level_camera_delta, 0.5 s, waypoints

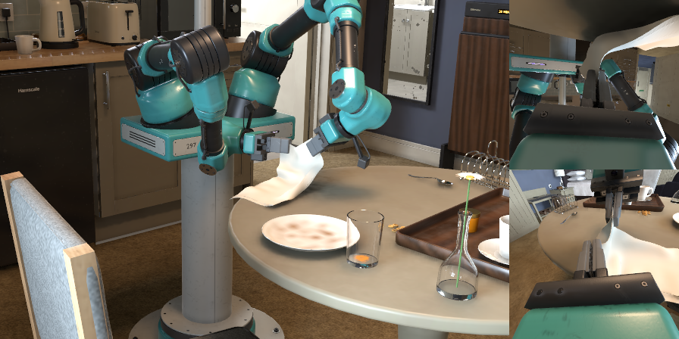R 93 470 1824, 91 -1 -40, -40 -13 -91, 2. L 162 455 1750, -63 65 44, -63 -9 -77, 2. Camera 554, 1 28 96, 100 -2 0

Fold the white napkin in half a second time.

R460483442561518466499 L466484451542454468498
